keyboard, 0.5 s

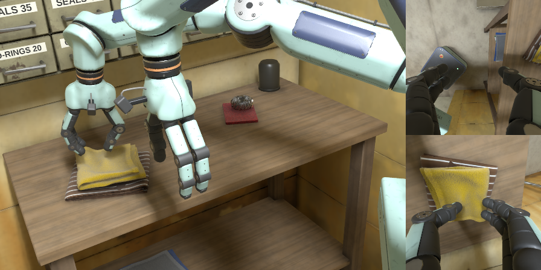R -308 509 984, -17 98 10, -97 -15 -17, 42, tips 0 -36 177, 15 28 178, -15 28 178. L -80 416 694, 0 100 0, -50 0 87, 109, tips 0 67 177, 15 -65 179, -15 -65 178. Camera 610, -3 46 89, 100 7 0

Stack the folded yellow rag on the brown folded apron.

R> d53 r11 w15 k2 q4 l6 x13 thumb 0 5 -1 index 0 -2 -1 middle 0 -3 -1
